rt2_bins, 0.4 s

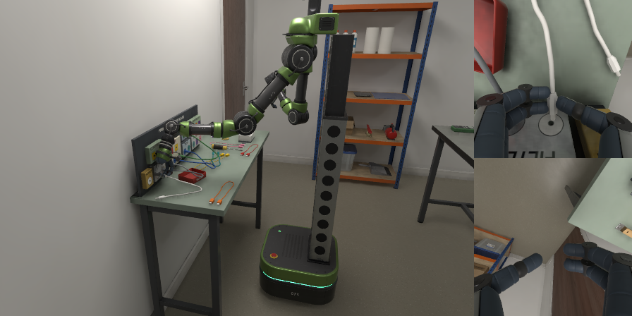R 253 -520 1053, 10 -28 -95, 85 52 -7, 27, tips 0 -22 130, 12 22 130, -12 21 131. L 645 508 913, 8 0 -100, 10 100 1, 6, tips 0 12 126, 12 -12 129, -12 -11 130. Base. Camera -32 1692 1544, 24 -90 -37, -97 -26 0

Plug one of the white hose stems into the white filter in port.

0 128 128 128 128 128 128 201 128 128 128 128 128 128 128 128 128 132 126 129 128 128 126 255 128 128 128 128 128 128 128 128 128 128 128 128
